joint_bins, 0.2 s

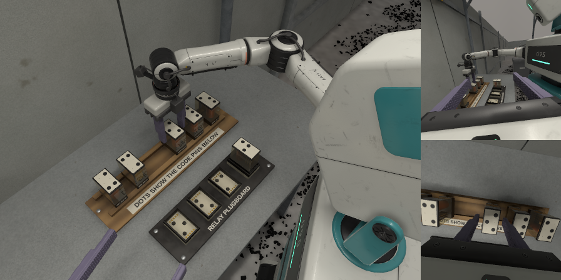R joints 92 46 -91 82 -88 91 57, 533 -294 98, 0 0 -100, -36 -93 0, 68. L joints 30 39 -3 110 128 -82 137, 384 114 322, -9 -99 -7, -99 9 5, 128. Torso joints 371. Base. Camera 236 230 878, 18 -55 -81, -94 -35 2

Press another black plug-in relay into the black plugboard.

123 128 127 128 125 122 128 135 128 128 128 128 128 128 128 255 128 128 128 128
